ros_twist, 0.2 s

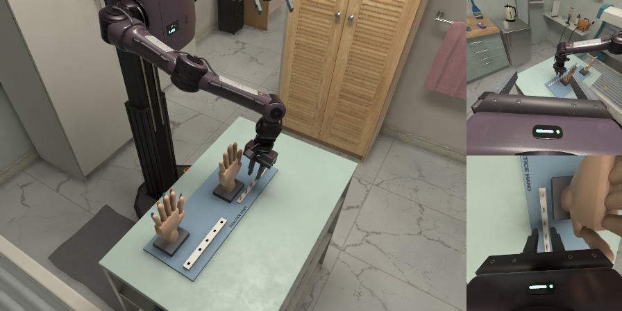R 564 -172 89, -11 -17 -98, -99 3 10, 24. L 416 218 518, 64 -65 -41, -69 -72 5, 110. Base. Camera 968 -987 1107, -36 60 -71, 86 52 0

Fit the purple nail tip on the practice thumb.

right_twist: {linear: {x: -0.013, y: -0.019, z: -0.086}, angular: {x: 0.00, y: 0.00, z: 0.00}}
right_gripper: {position: 0.024}
left_twist: {linear: {x: 0.000, y: 0.000, z: 0.000}, angular: {x: 0.00, y: 0.00, z: 0.00}}
left_gripper: {position: 0.110}
cmd_vel: {linear: {x: 0.000, y: 0.000}, angular: {z: 0.00}}
